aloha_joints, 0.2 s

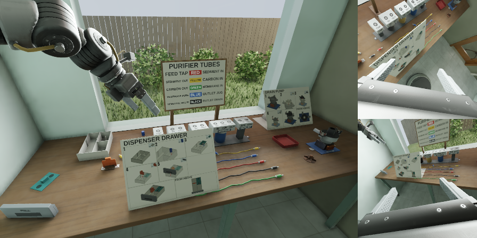R joints 65 109 -68 117 -17 42 -94, 413 -460 381, 58 74 -35, 76 -64 -10, 110. L joints 143 34 -129 99 -40 34 -44, 583 191 459, 30 -44 -85, -57 -79 21, 110. Torso joints 758. Base. Head 9 29. Camera 143 14 683, 86 13 -49, 15 -99 0
[2.495, 0.601, -2.254, 1.736, -0.690, 0.596, -0.767, 1.00, 1.139, 1.910, -1.180, 2.042, -0.298, 0.731, -1.635, 1.00, 0.758, 0.000, 0.000, 0.000, 0.149, 0.513]

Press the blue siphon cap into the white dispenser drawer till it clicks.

[2.505, 0.609, -2.253, 1.749, -0.693, 0.592, -0.763, 1.00, 1.142, 1.920, -1.183, 2.049, -0.294, 0.732, -1.634, 1.00, 0.758, 0.038, -0.001, -0.060, 0.149, 0.513]
